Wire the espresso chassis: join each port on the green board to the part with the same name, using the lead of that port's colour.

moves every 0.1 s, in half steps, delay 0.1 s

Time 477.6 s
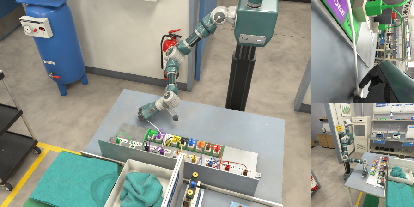C543 R465792544454569556424501435007t516531624i516563625m506543574r490541566l479539560e515739614

Rt499505500i500496500
Rt500502500i500499500
Rt501506498i501495498m500500499l500500499
Rt502511496i502490496m500500497r500500497l501500497
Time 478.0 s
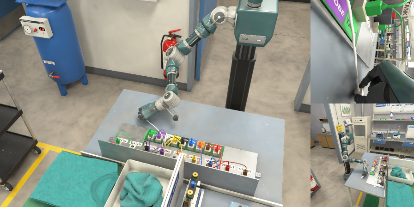C543 R465792544454569556424501435003t515534625i515561626m506543574r490541566l479539560e515739614

Rt502513495i502488496
Rm500500497r500500497l501501497
Rm500500497r500500497l501501497
Rt501512496i502488496m500500497
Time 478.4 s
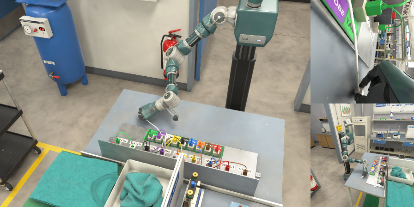C543 R465792544454569556424501435001t515536624i516560625m506544571r490541562l479539556e515739614

Rm500500497r500500497l500500498
Rm500500497r500500497l500500498
R503496503
R501492507502498490500m500500497r500501497l500501498
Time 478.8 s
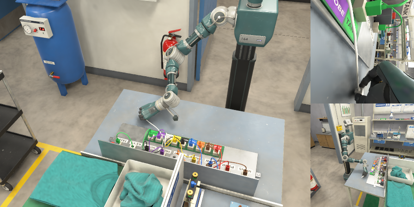C543 R465792544454569556424501435001t515536624i516560625m506544567r490541559l479540553e515739614

R499488511507494481500
R494484518513488466500m500500497
R491484523518486453500
R489486527520484446500m500501498r499501499l500501499
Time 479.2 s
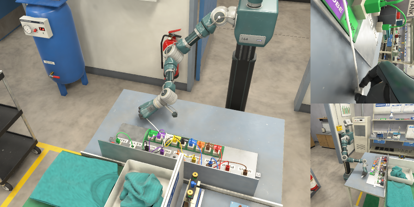C543 R465791546461572558427514433001t515536624i516560625m506544565r490541557l479541552e512737616

R492492528521482444500
R492496528521482441500
R492502528521482441500
R490506529522484442500
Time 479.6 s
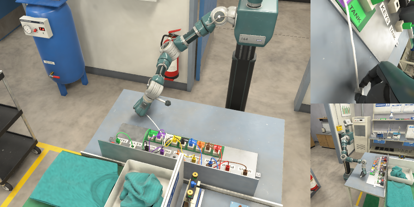C543 R463790552483574565448550431001t515536624i516560625m506545563r490542556l478542551e508731615

R492508528522484445500
R495506522517486455500
R500504516511490467500t501509497i501491497r500501500
R502502512507494484500t500503499i500497499
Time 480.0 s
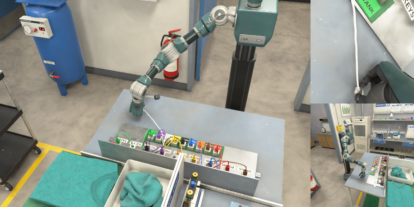C543 R462791557503566575479574436001t515536624i516560625m506545563r490542556l478542551e507727604

Rt500499500i500501500r500499500
Rt500499500i500501500r500499500
R503498503498500501500t500498500i500502500
Rt500498500i500503500
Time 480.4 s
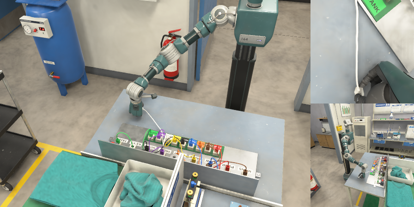C543 R462791558506563577487577438004t516534624i516561625m506545563r490542556l478542551e507726600

Rt500493500i500507500m500500502r500500501l500499501
Ri499508500r500498503l500499503
Ri499510501m500499507r500499506l500499503
Ri498510501m500499504r500499504l501499506
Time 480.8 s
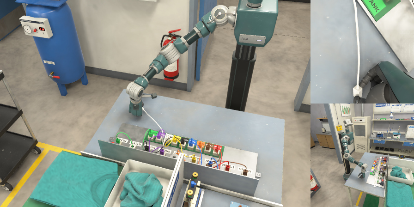C543 R462791558506564577487577437010t515528624i516562624m506545564r490541557l478541552e507726601

R502500499i498511502m500499507r500500503l501500504
R502494493i498512502m500500505r500500502l500500502
R501488486t500496500i498516502m500500505r500500502l500500502
R500480479t500495500i498518501r500500502
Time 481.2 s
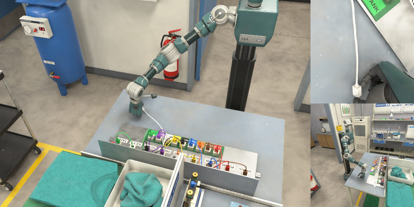C543 R462790558506564577487577437012t515527624i516565624m507543572r490540562l478540557e507726600

R501476476500500503500i498517500r500500502
R503478485495504512500i499512500r500500502l500500501
R505480496488510526500r500500502
R506480508481516539500t500499500i501494500
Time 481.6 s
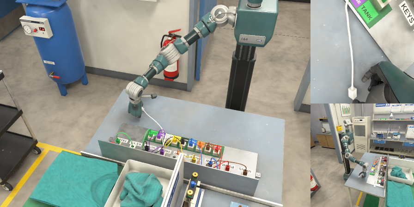C543 R461787553505565576484576437026t515522624i514583625m507544574r490540565l478540558e507725598

R506480510477518548500i501489500l501499501
R509484511474520550500i501489500
R509488511474520550500
R510494512476520552500
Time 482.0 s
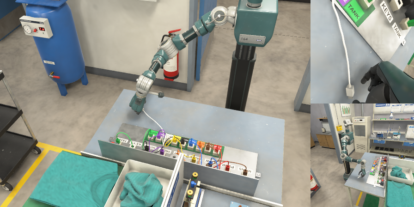C543 R461784555491575566455556430023t515522624i515575625m507544574r490540566l479539560e505727616

R509500514476520552500
R510508515476520552500
R508510516476518549500
R509512514482514538500
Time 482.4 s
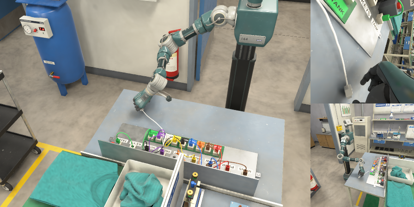C543 R462784557471579555431522431022t515521624i515573625m507544574r490540566l479539560e506729628

R506506510488510526500
R504504505493506514500
hold
R503500503
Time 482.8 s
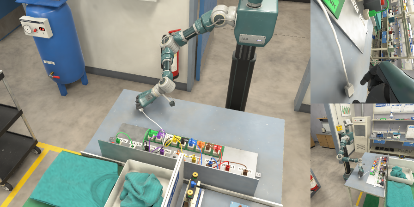C543 R462786558458577549424500435022t515521624i515573625m507544574r490540566l479539560e509732632

hold
hold
hold
hold
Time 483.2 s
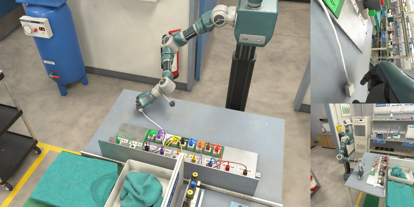C543 R462786559459577549424500436022t515521624i515573625m507544574r490540566l479539560e509732632

hold
hold
hold
hold
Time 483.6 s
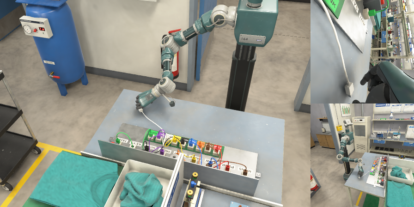C543 R462786559459577549424500436022t515521624i515573625m507544574r490540566l479539560e509732632

hold
hold
hold
hold
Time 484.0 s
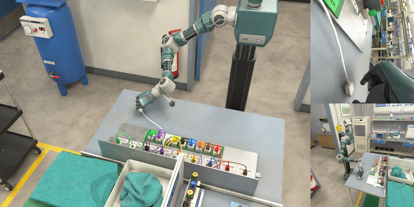C543 R462786559459577549424500436022t515521624i515573625m507544574r490540566l479539560e509732632

B500498500
B500494500
B500489499
B500483499
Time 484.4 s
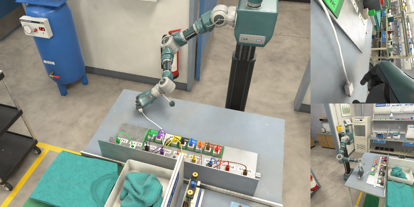C543 R462786559459576549424500436022t515521624i515573625m507544574r490540566l479539560e508732632

B500477498
B501471498
B501467498
B501463498
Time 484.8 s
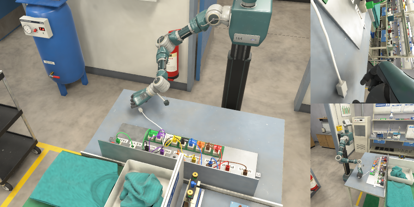C543 R453786562459577549423500436022t515521624i515573625m507544574r490540566l479539560e500732635

B500459497
B500456497
R501498502 B500453497
B500450497
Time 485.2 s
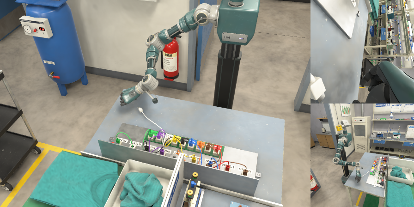C543 R437786568459577550423500436022t515521624i515573625m507544574r490540566l479539560e484732641

B501448496
B501447496
B501446496
B500446497
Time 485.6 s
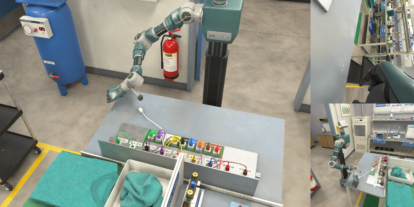C543 R416786576460577550422500437022t515521624i515573625m507544574r490540566l479539560e465732648

B500446497
B500448497
B501449496
B501451496
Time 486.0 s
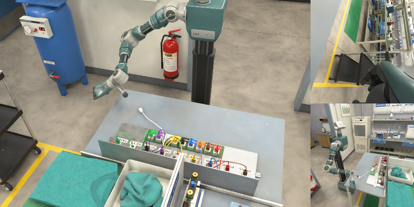C543 R395786584460577550422500438022t515521624i515573625m507544574r490540566l479539560e444732656

B501454497
B500458498
B500461498
B500465497
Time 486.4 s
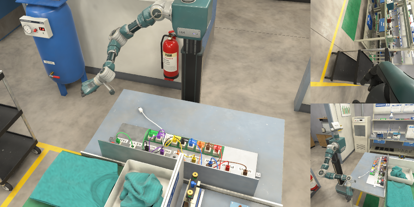C543 R376786591461577551421500439022t515521624i515573625m507544574r490540566l479539560e426732663

B501470498
B501475498
B500480499
B500485499
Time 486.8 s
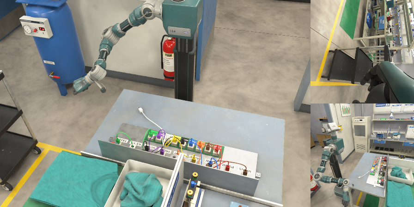C543 R363786596461577551421500439022t515521624i515573625m507544574r490540566l479539560e414732667

B500491499
hold
hold
hold
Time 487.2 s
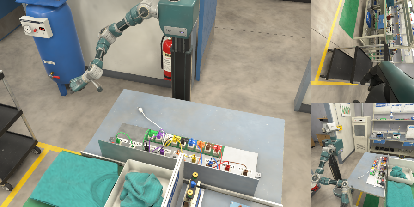C543 R359786598461577551420500439022t515521624i515573625m507544574r490540566l479539560e410732669

hold
hold
hold
hold
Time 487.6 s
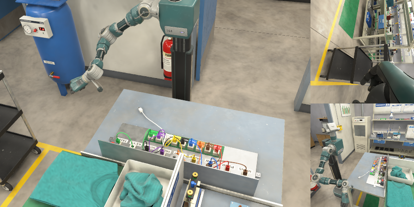C543 R360786598461577551420500439022t515521624i515573625m507544574r490540566l479539560e410732669

hold
E503500
E520500
E551500
E586500
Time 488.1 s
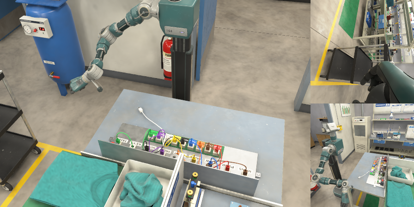C543 R359786598461577551420500439022t515521624i515573625m507544574r490540566l479539560e410732669

E613500
E623500
E615500
E588500
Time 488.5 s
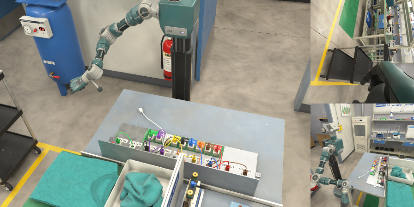C543 R359786598461577551420500439022t515521624i515573625m507544574r490540566l479539560e410732669

hold
hold
hold
hold
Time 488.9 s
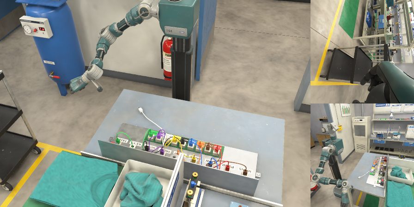C543 R359786598461577551420500439022t515521624i515573625m507544574r490540566l479539560e410732669

hold
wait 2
R518498495506488498500
R536496489514472494500
R559494482522452489500
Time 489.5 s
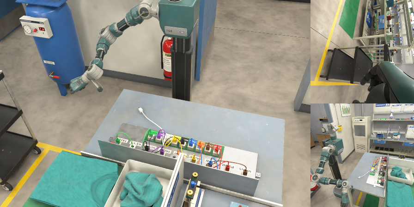C543 R360786598460576551422501437022t515521624i515573625m507544574r490540566l479539560e410731669

R575490476526440485500
R585490473525434481500
R585490473523432479500
R585490475519430477500
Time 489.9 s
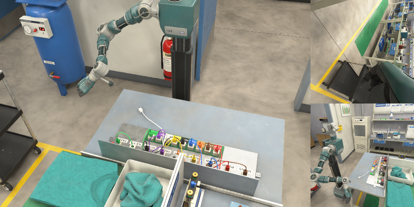C543 R376784592447573544458523412022t515521624i515573625m507544574r490540566l479539560e406724673

R585490475513430474500
R583490475509430472500
R583490475505428472500
R583490475499428472500
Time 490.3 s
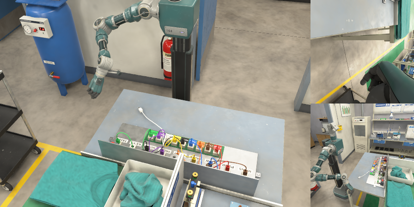C543 R390783587444578527502534406022t515521624i515573625m507544574r490540566l479539560e403717675

R581490477495430472500
R579490478489430474500
R579492476485430474500
R579492476481430475500
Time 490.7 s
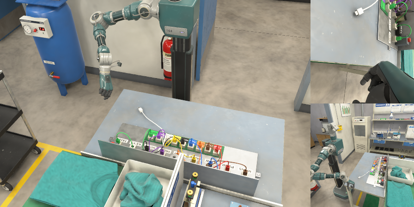C543 R407782581453588499553527420022t515521624i515573625m507544574r490540566l479539560e400708676

R577492476477430477500
R575494476471432481500
R575496474469432483500
R575498474468432487500
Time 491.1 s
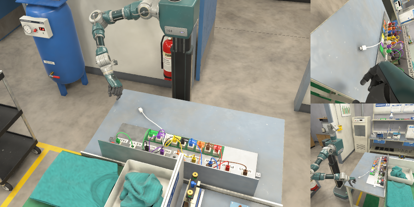C543 R423781575475591467588506452022t515521624i515573625m507544574r490540566l479539560e399708675

R577498474464432489500
R577502474462434493500
R577504474460436495500
R575506472460436499500
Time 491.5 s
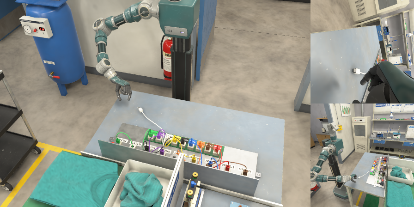C543 R439781569505581441600492498022t515521624i515573625m507544574r490540566l479539560e404721672

R575510474462440503500
R567514476470454505500
R555514480480468503500
R536516489490484502500
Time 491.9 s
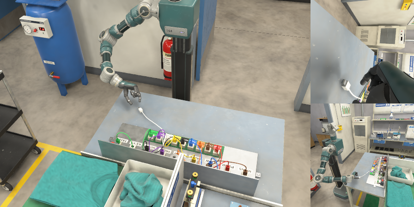C543 R455782563531564430592497539022t515521624i515573625m507544574r490540566l479539560e411734663

R522514493
R510510500
R504504500500500500500
hold
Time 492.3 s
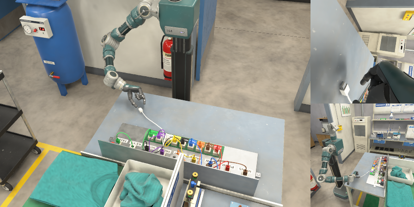C543 R461785561536561429589500545022t515521624i515573625m507544574r490540566l479539560e413738660

hold
B500501500
B500504500
B500512500
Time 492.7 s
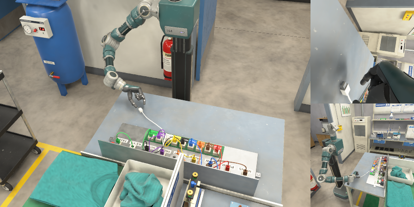C543 R460785561536561429589500545022t515521624i515573625m507544574r490540566l479539560e414738659

B500521500
B500530500
B500538500
B500546500
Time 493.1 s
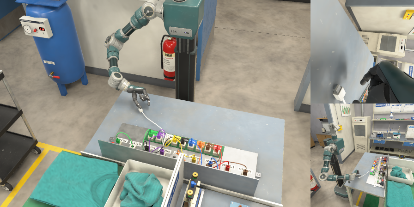C543 R469785557536561429589500545022t515521624i515573625m507544574r490540566l479539560e420738657

B500553499
B500558499
B500563499
B500568500
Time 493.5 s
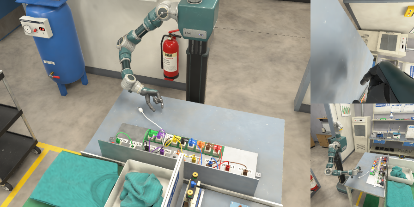C543 R489785550536561429589500545022t515521624i515573625m507544574r490540566l479539560e440738650

R502500502 B500572500
B501574500
B501575500
B500575499
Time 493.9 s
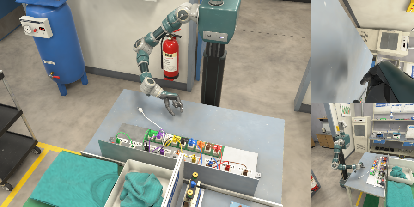C543 R517785540536561429589500545022t515521624i515573625m507544574r490540566l479539560e467738641

B500574499
B500572499
B500570500
B500566500
